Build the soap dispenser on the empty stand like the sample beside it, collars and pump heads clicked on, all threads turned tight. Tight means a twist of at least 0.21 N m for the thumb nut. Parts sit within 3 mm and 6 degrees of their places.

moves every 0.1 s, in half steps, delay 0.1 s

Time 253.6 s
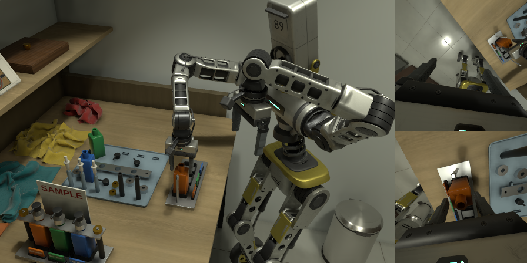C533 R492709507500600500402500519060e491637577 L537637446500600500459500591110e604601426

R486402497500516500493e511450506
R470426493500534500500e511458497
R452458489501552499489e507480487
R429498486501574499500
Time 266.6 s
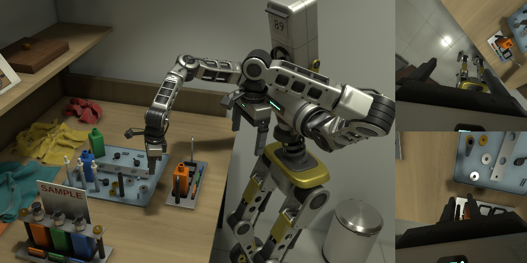C533 R458707498487599495469500595028e492638566 L537637446500600500459500591110e604601426

R391516516493452516500
R408518513493460513500
R434516508494470511500
R458514503496480507500
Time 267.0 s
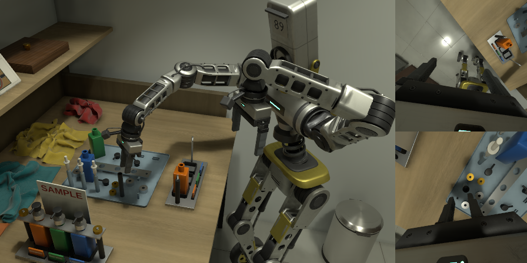C533 R438711502481597486442500581031e491646566 L537637446500600500459500591110e604601426

R480512500497490503500
R494508500
R499504499
hold
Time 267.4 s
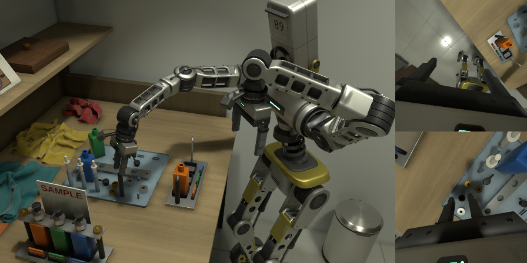C533 R435713502480597484438500579031e492648566 L537637446500600500459500591110e604601426

hold
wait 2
R500516500
R500532500500500503500
R503536500
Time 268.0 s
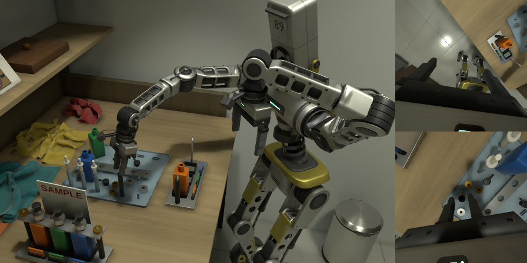C533 R435715502480597484438500579031e492649565 L537637446500600500459500591110e604601426

R500530500500500500500
R500518500
R500506500
hold
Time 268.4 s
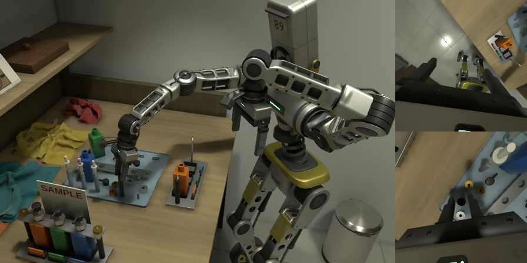C533 R436720502480597484438500579031e492652565 L537637446500600500459500591110e604601426

hold
R500500500500500500482
hold
hold
hold
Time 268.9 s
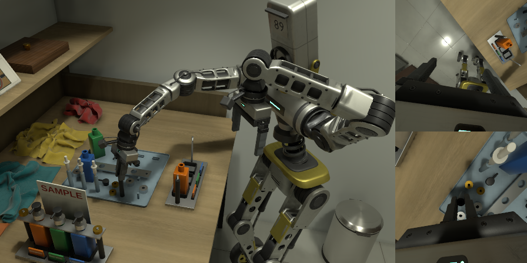C533 R436720502479597484438500579017e492652565 L537637446500600500459500591110e604601426

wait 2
R500488500
R500472500
R503452503500498500500
R510438507500492500500
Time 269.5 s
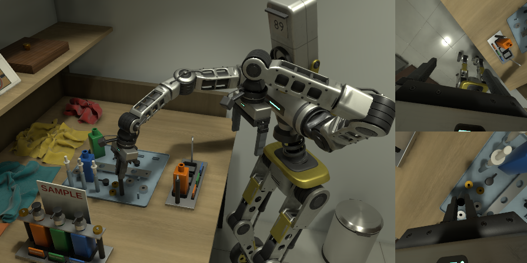C533 R436716502479597484438500579017e491648566 L537637446500600500459500591110e604601426

R524428518500482500500
R540426531500470500500
R560436545501454499500e501450588
R575450557501440499500
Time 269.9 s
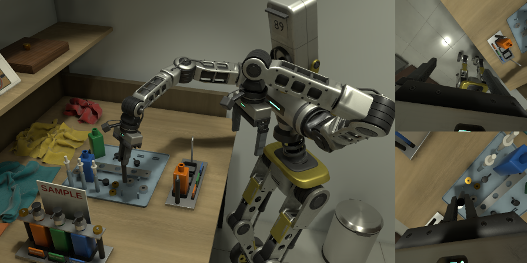C533 R442701507482596481425499566017e491638581 L537637446500600500459500591110e604601426

R587462566500430497500
R594468570500424497500
R598470574501422499500
R600470576501424499500
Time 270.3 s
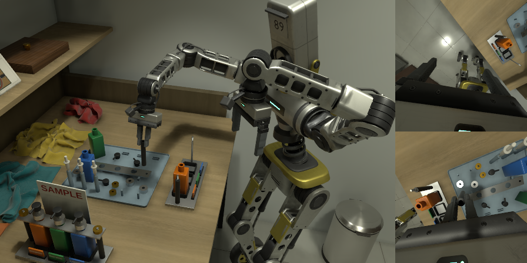C533 R461692521494597474402499519017e494635604 L537637446500600500459500591110e604601426

R598468574501424499500
R597468576501422499500e534502576
R597470576500422497500e536502566
R594472576500426497500e536506558
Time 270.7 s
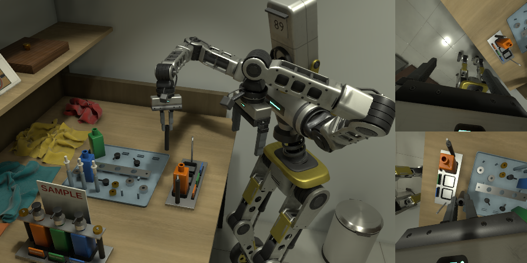C533 R485684540510597476410499456017e502636621 L537637446500600500459500591110e604601426

R583480567501434499500e533508549
R568486556501444499500
R548494539503460497500
R531500525501474499500
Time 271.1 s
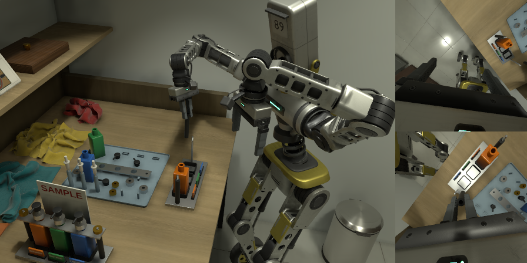C533 R500681552519597483435499424017e508638630 L537637446500600500459500591110e604601426

R516506513501486499500
R507506504
hold
hold
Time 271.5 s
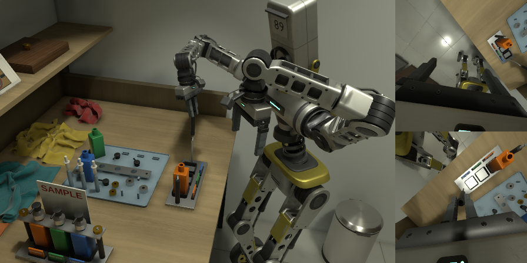C533 R502682554520597485440500420017e509639631 L537637446500600500459500591110e604601426

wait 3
R499504501
R499508501499500499500
R499510501
R497510500
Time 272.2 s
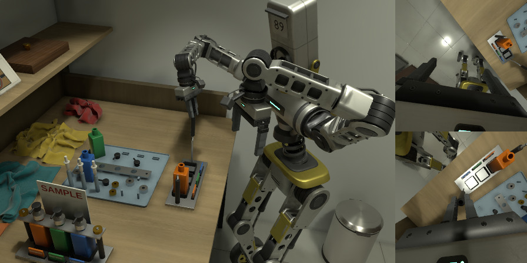C533 R502683554521596484440500420017e509639632 L537637446500600500459500591110e604601426

R500512500
R500512500
R500510500
R500510500499500501500
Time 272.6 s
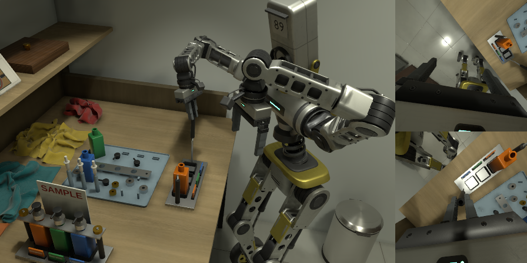C533 R502686554521596484440500420017e509640632 L537637446500600500459500591110e604601426

R500512500
R500512500
R499510499
R499510499
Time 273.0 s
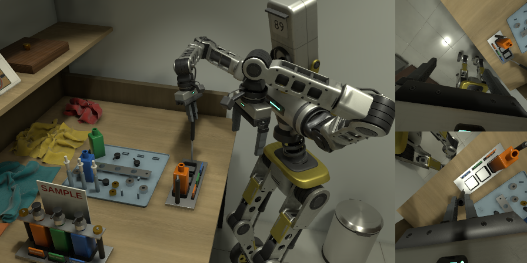C533 R502688554521597484440500420017e509641632 L537637446500600500459500591110e604601426

R500512500
R500512500
R500500500
hold
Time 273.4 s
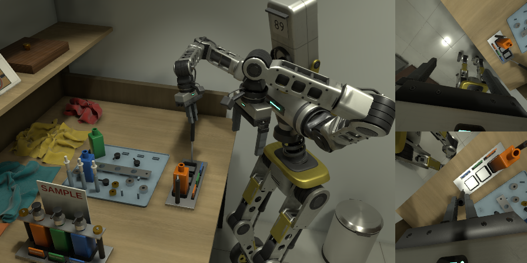C533 R502689554520597484440499420017e509642632 L537637446500600500459500591110e604601426

hold
hold
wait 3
R497500497
R496500496501500499500
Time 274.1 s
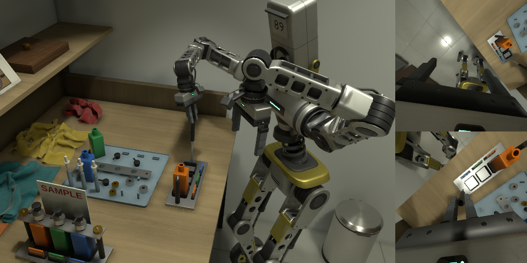C533 R502689554521597484440500420017e509642632 L537637446500600500459500591110e604601426

R499500499
R503500503
R506500506
R506500503
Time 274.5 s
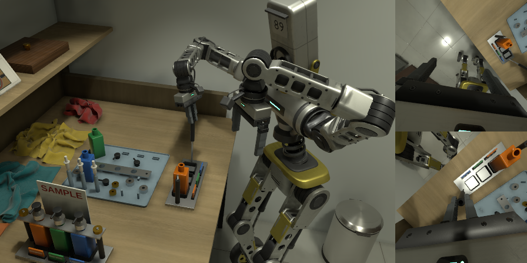C533 R502689554521596484440500420017e509642633 L537637446500600500459500591110e604601426

R504500496
R503500494
R497500500
R493500504
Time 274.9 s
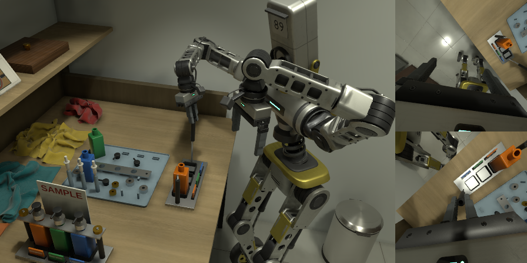C533 R502689554521597485440500420017e508641632 L537637446500600500459500591110e604601426

R492502506
R496502499
R499502493
R501500496
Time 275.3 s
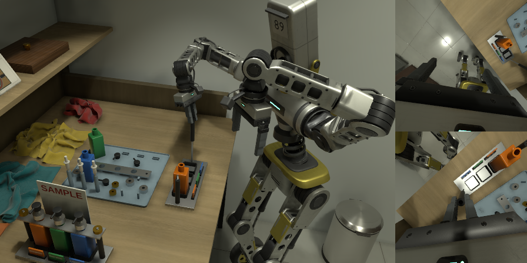C533 R502689554522596485440501420017e508642632 L537637446500600500459500591110e604601426

R503500503
R506500506
hold
R500500500
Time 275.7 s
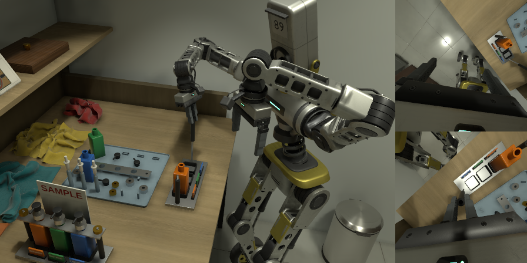C533 R502689554520597484440499420017e509642633 L537637446500600500459500591110e604601426

R499504499
R499508499
hold
hold
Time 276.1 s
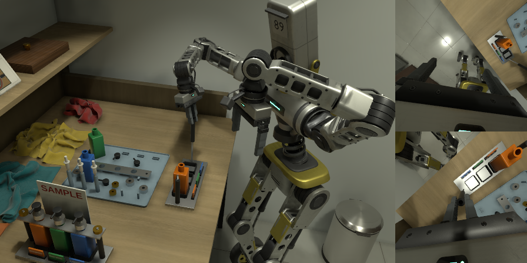C533 R502691554521596484440500420017e509642632 L537637446500600500459500591110e604601426

hold
R500524500
R500550500
R500576500
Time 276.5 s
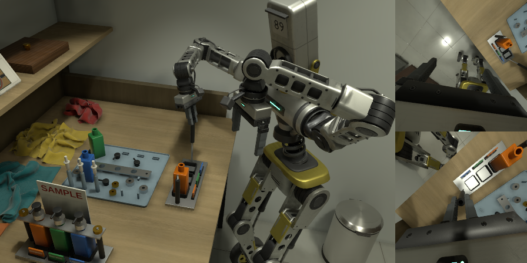C533 R502694554521596484440500420017e508644632 L537637446500600500459500591110e604601426

R500594500
R500590500e494520494
R500574500
R500546500
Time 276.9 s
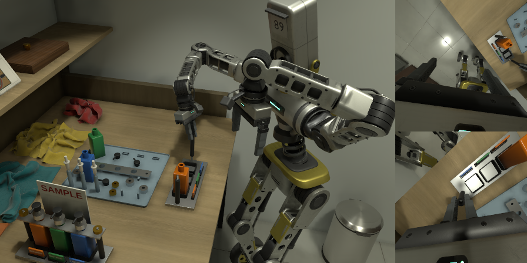C533 R502715554521596484440500420017e507649631 L537637446500600500459500591110e604601426

R500524500
hold
R500502500
hold
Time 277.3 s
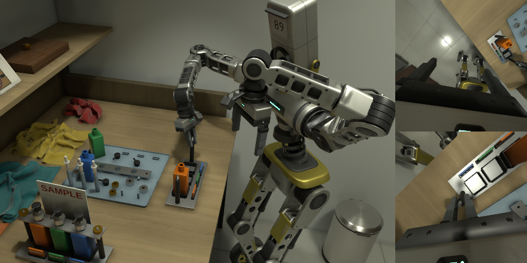C533 R502718554521596484440500420017e507650631 L537637446500600500459500591110e604601426

hold
R500500500500500500511
hold
hold
hold
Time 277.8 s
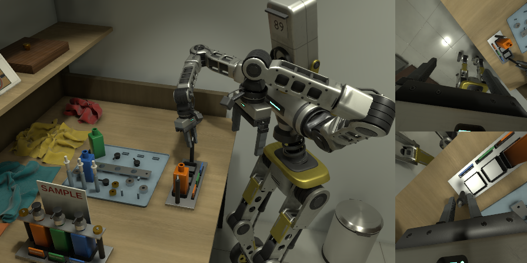C533 R502718554521596484440500420028e507650631 L537637446500600500459500591110e604601426

hold
hold
hold
R500484500
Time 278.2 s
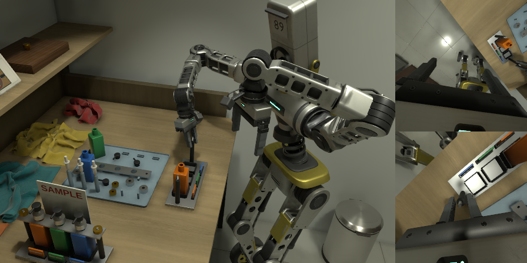C533 R502718554521596484440500420028e507650631 L537637446500600500459500591110e604601426

R500466500
R500444500
R500432500
R500440500
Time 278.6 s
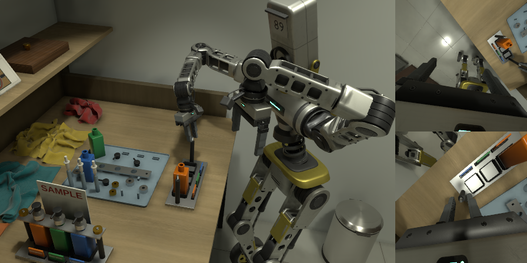C533 R502705554521597484440500420028e508647632 L537637446500600500459500591110e604601426

R500458500
R500480500
R500494500
hold
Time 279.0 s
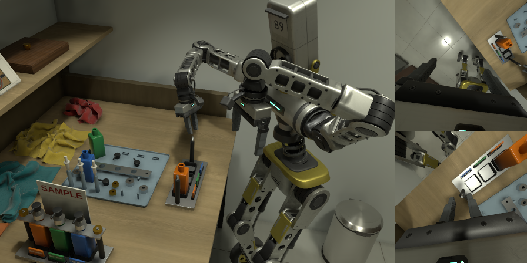C533 R502701554521597484440500420028e508646632 L537637446500600500459500591110e604601426

hold
B500500501
B500500510
B500500526
R499500499 L501500499 B500500543
R500500497 L503500497 B500500555
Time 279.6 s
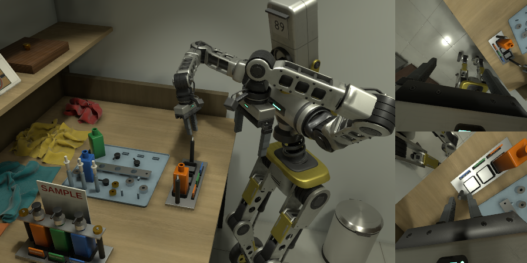C533 R501701547522596486446500416028e502646626 L544637442500600500453500588110e612601427

B500500562
B500500563
R500500500 B500500558
B500500547
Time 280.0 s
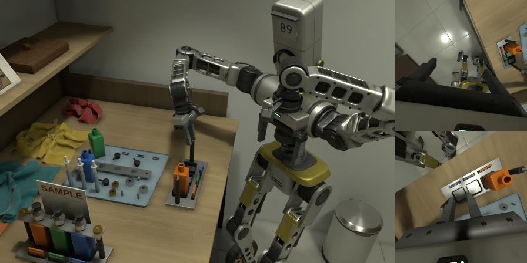C533 R501701528524596490463500407028e487646606 L563637433500600500437500578110e633602432

B500500532
L499500501 B500500514
R500500503 L496500501
hold
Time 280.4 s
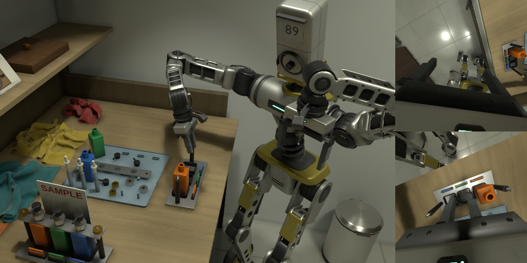C533 R502701523525597492468500405028e483646599 L569637432500600500433500574110e639601434

L500500500
hold
hold
hold
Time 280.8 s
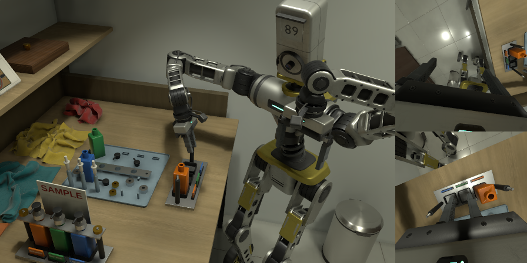C533 R502701523525597492468500405028e483646600 L569637432500600500433500574110e638602434

R486500500500510500500
R470500499499524499500
R445502496499542496500
R419502496497558494503
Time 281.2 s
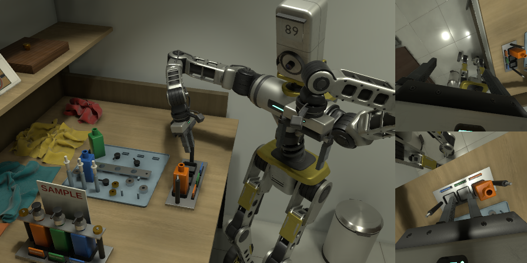C533 R497701523525596488456500410028e484646602 L569637432500600500433500574110e638602434

R395502495496578496500
R377502494496592496500
R367502495493596496500
R364502495491598497503
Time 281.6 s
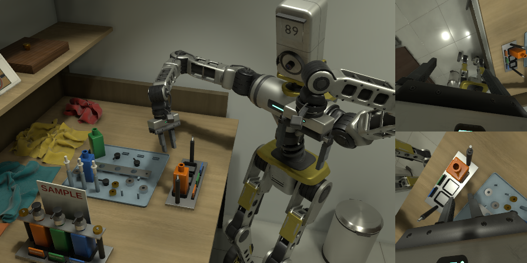C533 R473701522516595472412501452031e486648606 L569637432500600500433500574110e638602434

R363504497492600500500e497492492
R360502497492598503500e491490483
R359500498493598504500
R361502501493600504500
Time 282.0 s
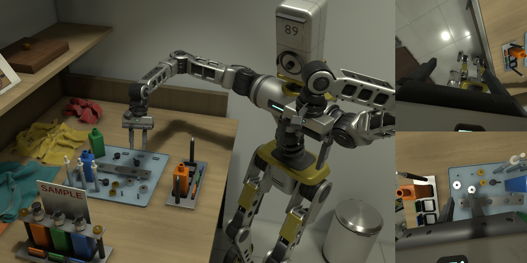C533 R439702521488592464406501533034e484647602 L569637432500600500433500574110e638601434

R361502501493600507500
R364502504493596507500
R377504505494588509500
R397508505497576509500
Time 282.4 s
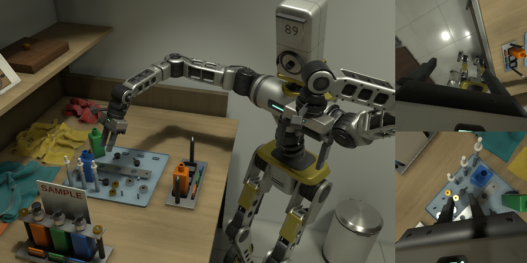C533 R413703523465590475444501583034e479647588 L569637432500600500433500574110e638601434

R425510502499556507500
R452512500500536506500
R475510500500518503500
R492508500501506501500
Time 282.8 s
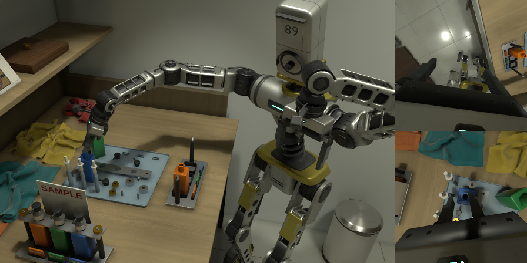C533 R398705523454588490479500598034e477648576 L569637432500600500433500574110e638601434

hold
hold
hold
hold
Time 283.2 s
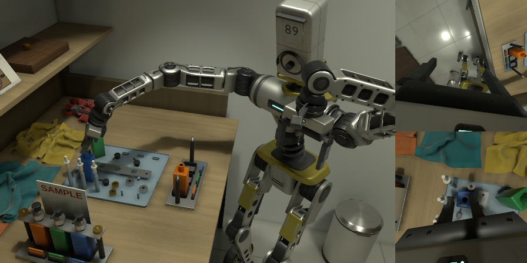C533 R398706523454588491480500598034e477648576 L569637432500600500433500574110e638601434

hold
R500504503500504500500
R499512507500506500500e501494499
R500528508500506500500e499506499
R500538506499506499500e500514497
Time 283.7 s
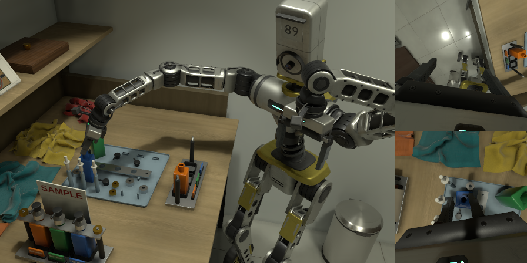C533 R397709525453588492483500599034e477649575 L569637432500600500433500574110e638602434

R500534503
R500520500500502500500
R500508500
hold
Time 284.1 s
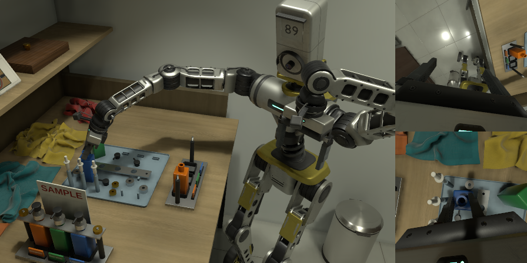C533 R397714525454588493485500599034e477651574 L569637432500600500433500574110e638601434

hold
R500500500500500500485
hold
hold
hold
